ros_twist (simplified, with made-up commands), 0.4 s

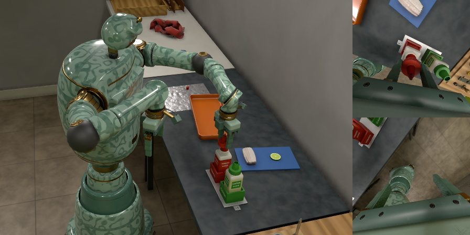R 334 -239 1126, 0 0 -100, 0 -100 0, 110. L 547 -27 1033, 1 -1 -100, 72 -69 1, 46. Base. Camera 739 -1333 2053, -24 78 -57, 95 31 4

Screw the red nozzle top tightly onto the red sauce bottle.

right_twist: {linear: {x: 0.000, y: 0.000, z: 0.000}, angular: {x: 0.00, y: 0.00, z: 0.00}}
right_gripper: {position: 0.110}
left_twist: {linear: {x: 0.008, y: 0.013, z: -0.049}, angular: {x: 0.00, y: 0.00, z: 0.00}}
left_gripper: {position: 0.040}
cmd_vel: {linear: {x: 0.000, y: 0.000}, angular: {z: 0.000}}
